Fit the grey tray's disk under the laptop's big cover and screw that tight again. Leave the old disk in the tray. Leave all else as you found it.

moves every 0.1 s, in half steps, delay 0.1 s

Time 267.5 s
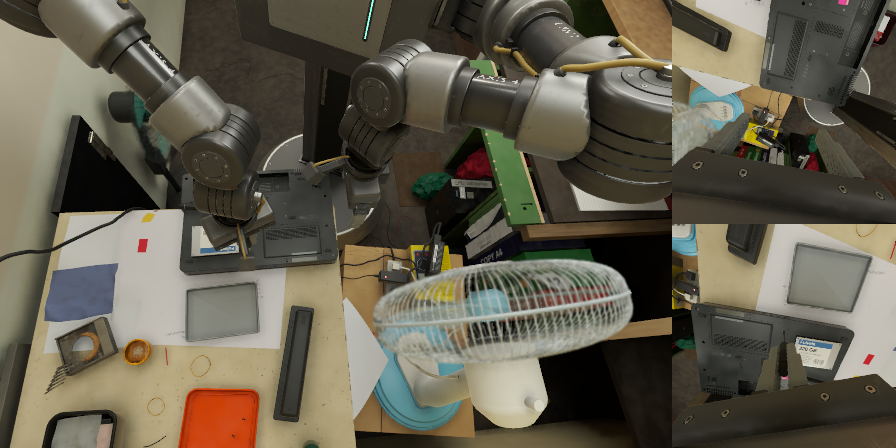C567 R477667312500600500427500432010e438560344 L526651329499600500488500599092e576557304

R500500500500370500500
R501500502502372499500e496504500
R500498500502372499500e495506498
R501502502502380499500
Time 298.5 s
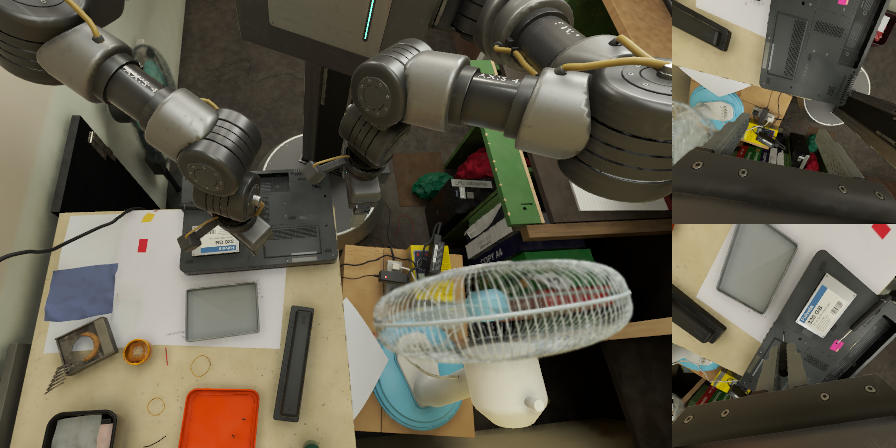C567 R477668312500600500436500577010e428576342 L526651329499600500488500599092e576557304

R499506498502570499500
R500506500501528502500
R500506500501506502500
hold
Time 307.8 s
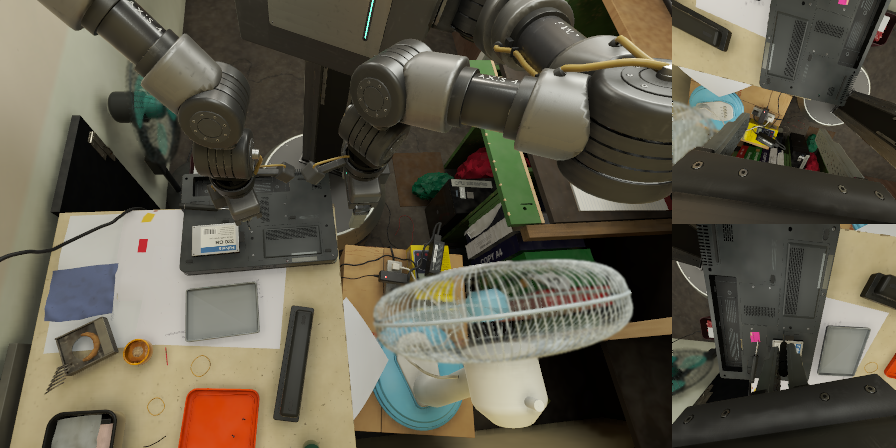C567 R475665325499600500542500409010e434553348 L526651329499600500488500599092e576557304

R500514500
R500510500
R500508500
R500508500
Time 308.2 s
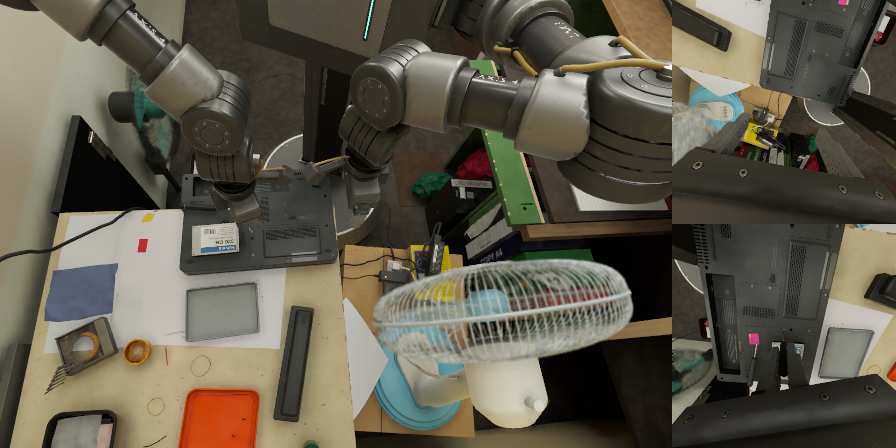C567 R475668325500600500543500410010e434555347 L526651329499600500488500599092e576557304

hold
hold
hold
R499508498499534498500
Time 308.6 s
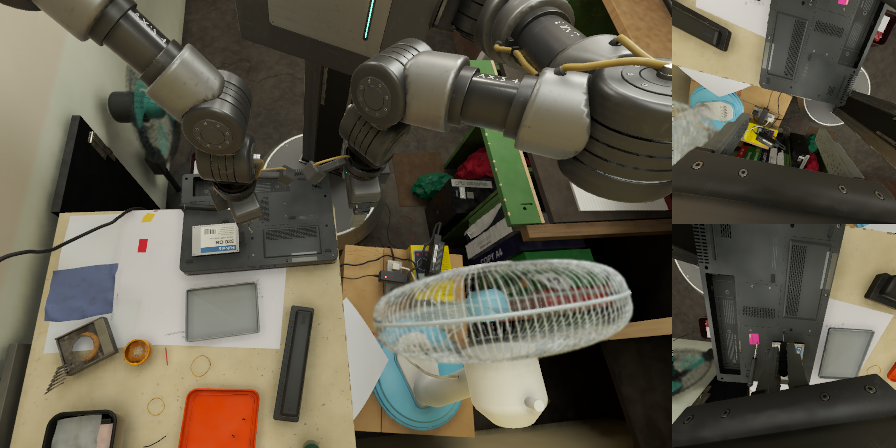C567 R475668325499600500543500410010e434556347 L526651329499600500488500599092e576557304

R501508497499566498500
R501508497499584498500
R501508497499582498500
R499506498500584500500
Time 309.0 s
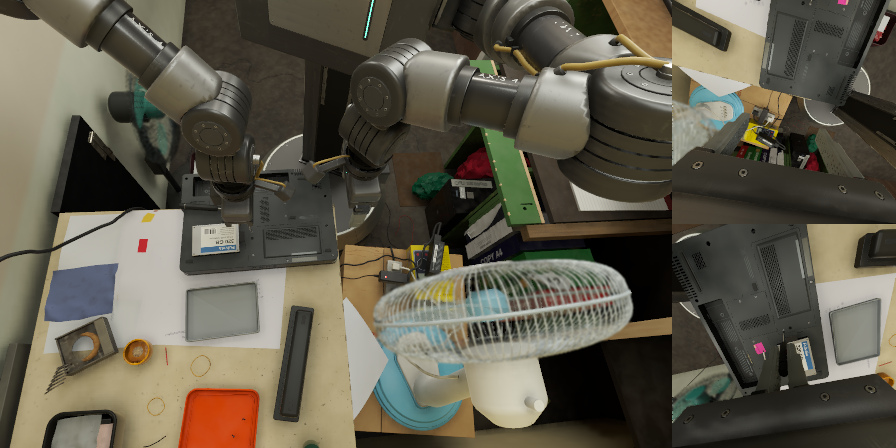C567 R475668325500600500501500400010e432558346 L526651329499600500488500599092e576557304

R500506500500578500500
R500506500498552501500
hold
R499506498500504500500
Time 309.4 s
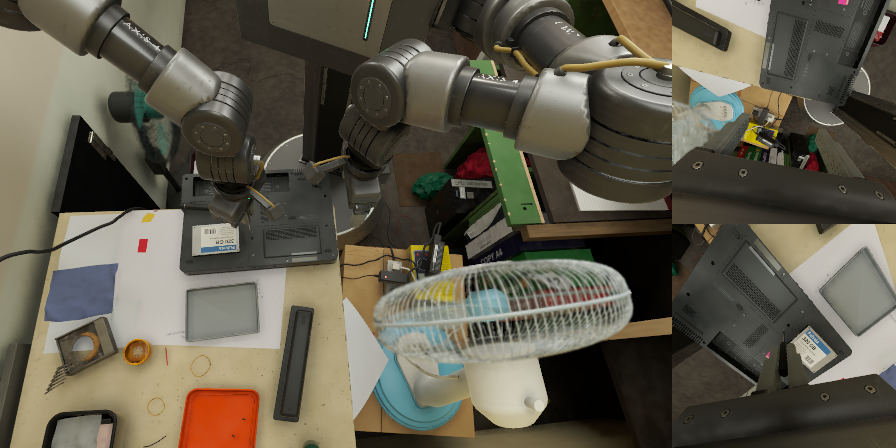C567 R475668325499600499458499409010e430561345 L526651329499600500488500599092e576557304

R499506498
hold
R500506500499524498500
R498506501497568499500e493512499
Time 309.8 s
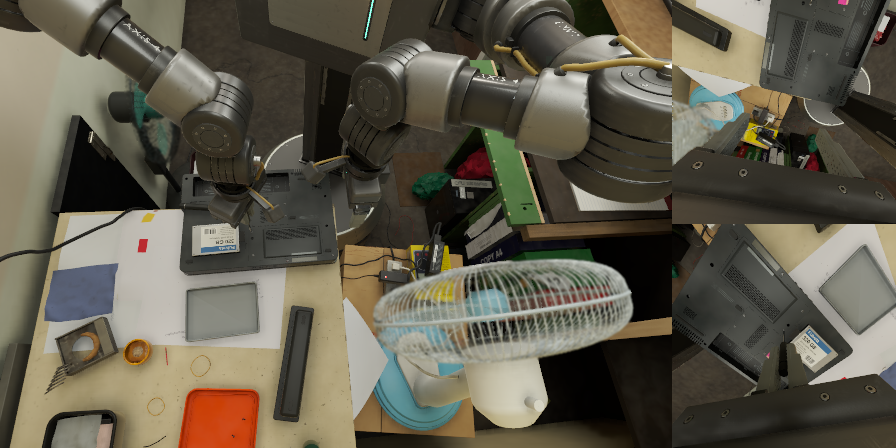C567 R475668325499600500457500410010e430561345 L526651329499600500488500599092e576557304

R497506499497602499500
R497506499499614498500
R499506498500616500500
R499506498500616500500e491522495
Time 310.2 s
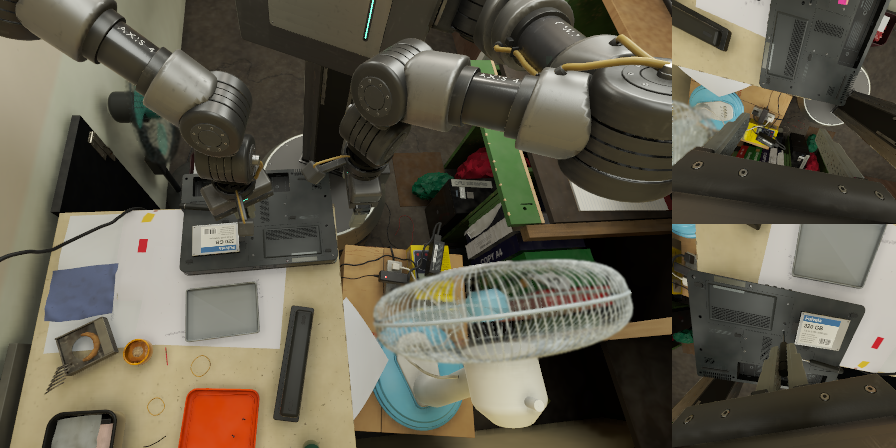C567 R475668325500600499410500457010e427564345 L526651329499600500488500599092e576557304

R499506498500618500500
R497506499499616498500
R497506499497618499500
R497506499500616500500e490520498
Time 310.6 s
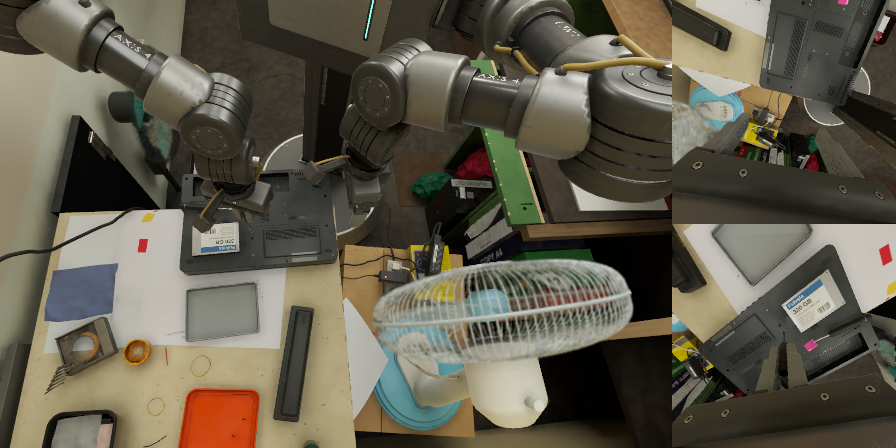C567 R475668325500600500407500536010e425568345 L526651329499600500488500599092e576557304

R499506498500618500500
R499506498500616500500
R499506498498618501500
R497506499498618501500e490520498
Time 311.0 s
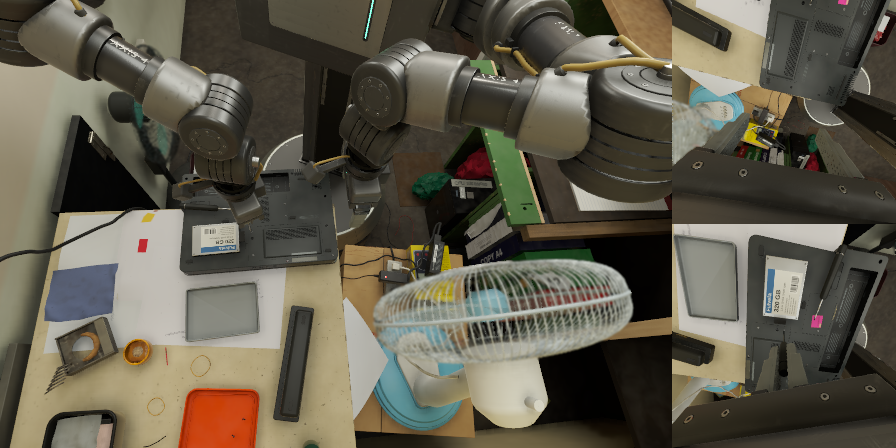C567 R475668325500600500472500596010e423573344 L526651329499600500488500599092e576557304

R497506499499618498500
R497506499499618498500e498500501
R499506498500618500500e506494499
R500506500500616500500
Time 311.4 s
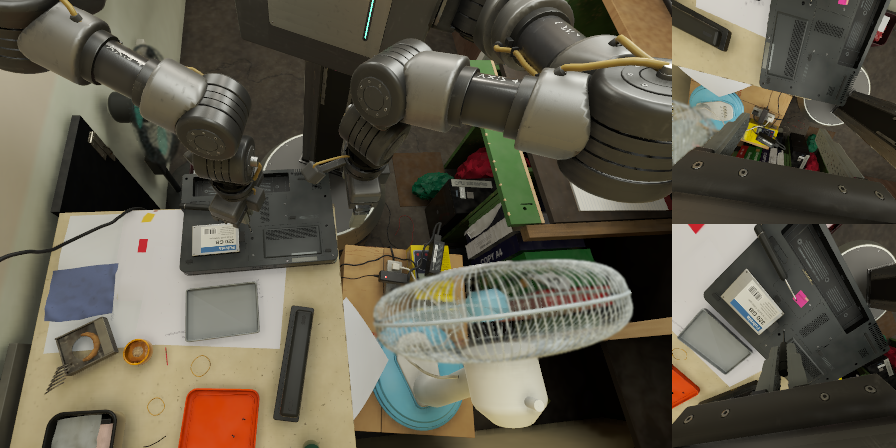C567 R475668325501600500542500591010e422575344 L526651329499600500488500599092e576557304

R500506500498616501500e501514497
R497506499500616500500e502500499
R497506499500594500500
R497506499500550500500
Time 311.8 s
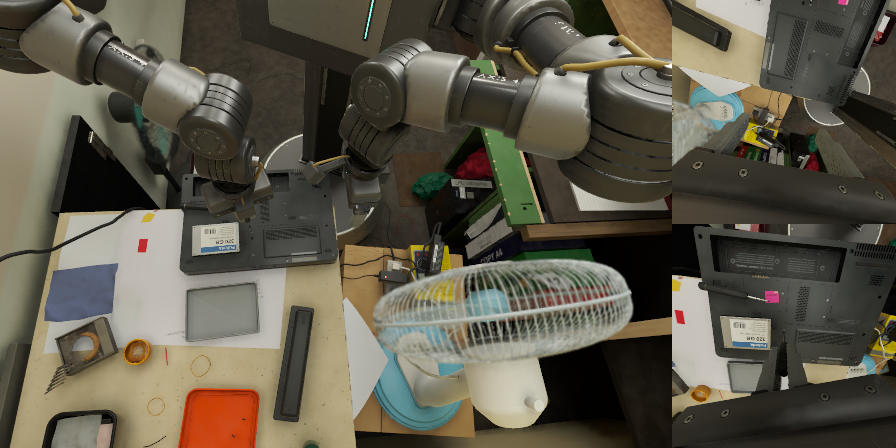C567 R475668325500600500596500528010e422574344 L526651329499600500488500599092e576557304

hold
hold
hold
R499502498
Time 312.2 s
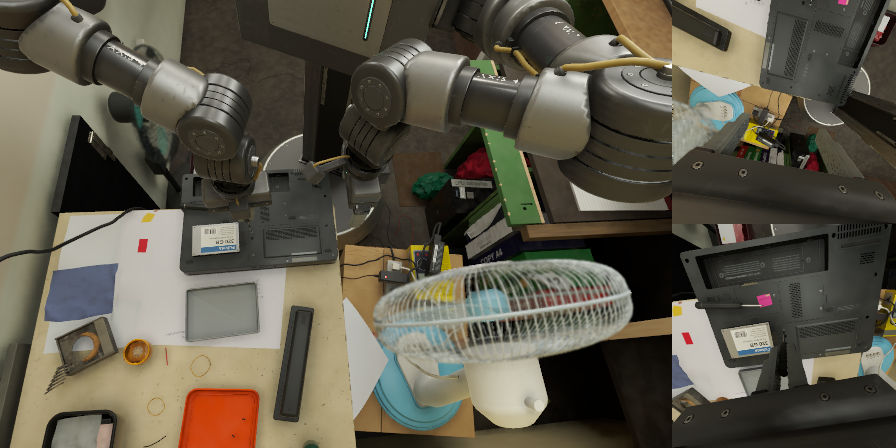C567 R475668325500600499598500521010e422575344 L526651329499600500488500599092e576557304

R500498500501492502500e504490500
R500498500501450502500e509482500
R500498500498404501500
R498498501498378501500
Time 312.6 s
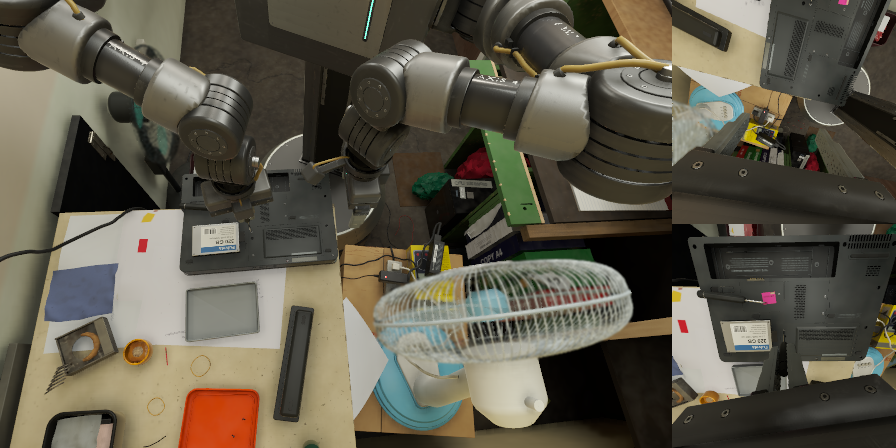C567 R475668325500600499586500551010e423572344 L526651329499600500488499599092e576557304

R497498499501372502500e508476503
R499500498501372502500
R499500498501372502500e514474502
R500500500500372500500
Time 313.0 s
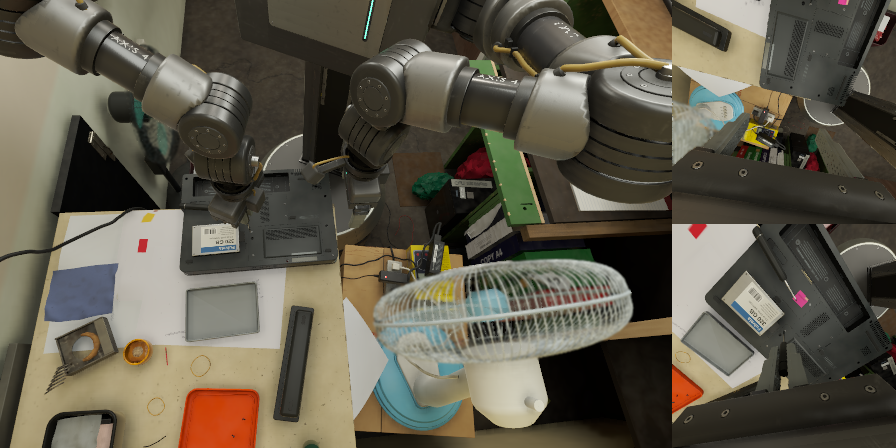C567 R475668325500600499524501597010e424569345 L526651329499600500488500599092e576557304

R501500502500372500500
R501500502500372500500e517476503
R500500500500370500500
R500500500500372500500
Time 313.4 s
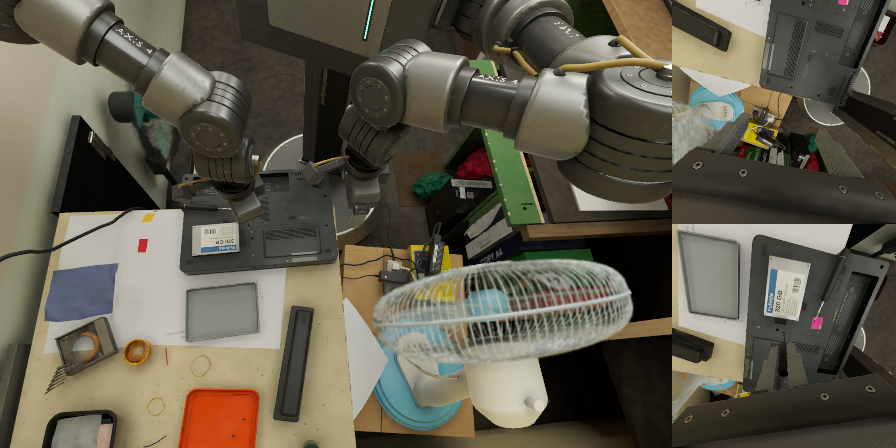C567 R475668325500600499440500580010e427565345 L525651329499600500488500599092e576557304

R502500499500372500500
R500500500501372502500e521476504
R500500500501372502500
R500500500500372500500
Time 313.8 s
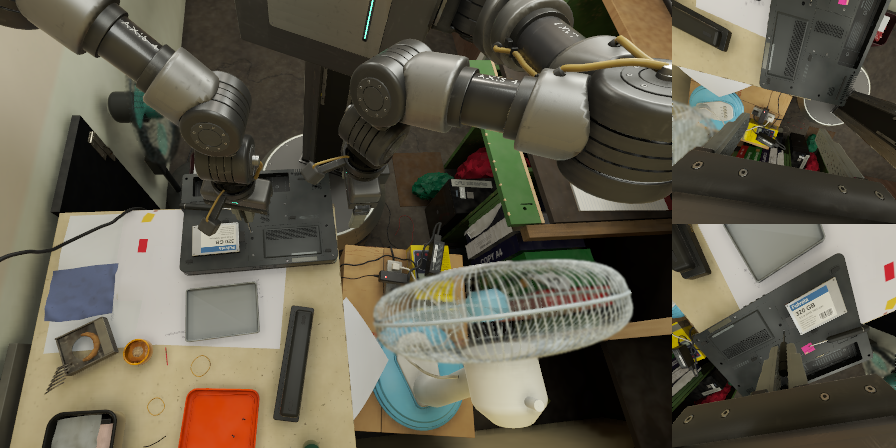C567 R475668325500600500400500503010e430560346 L525651329499600500488500599092e576557304

R500500500500372500500e520476504
R500500500500370500500e512482503
R500500500500372500500e504496500
R500500500500370500500
